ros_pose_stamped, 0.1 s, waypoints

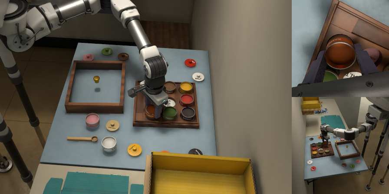R 705 -176 49, 0 -1 -100, -50 87 0, 51. Base. Camera 573 -955 1026, 9 65 -75, 99 -11 2
pose: {position: {x: 0.7050, y: -0.1757, z: 0.0495}, orientation: {x: 0.259, y: -0.966, z: 0.002, w: 0.002}}
gripper: {position: 0.0507}
base: {forward: 0.0000, left: 0.0000, turn_left: 0.000}

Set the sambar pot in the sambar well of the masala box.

pose: {position: {x: 0.7052, y: -0.1756, z: 0.0409}, orientation: {x: 0.259, y: -0.966, z: 0.001, w: 0.003}}
gripper: {position: 0.0410}
base: {forward: -0.0002, left: 0.0000, turn_left: 0.000}
